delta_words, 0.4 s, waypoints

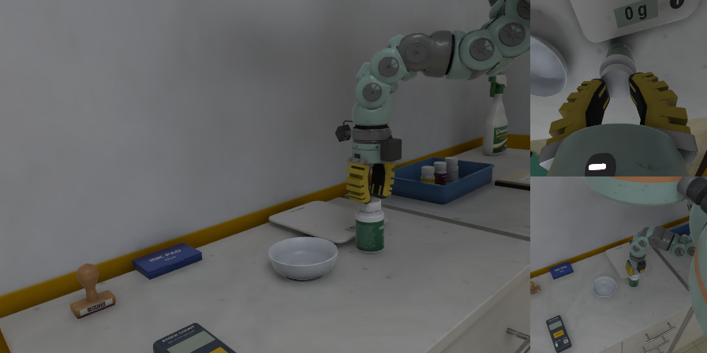R 177 239 768, -2 100 0, 82 2 57, 26. Camera 350, -2 24 97, 100 7 0

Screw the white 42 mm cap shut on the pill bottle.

R right 4 down 8 cw 29 close 3
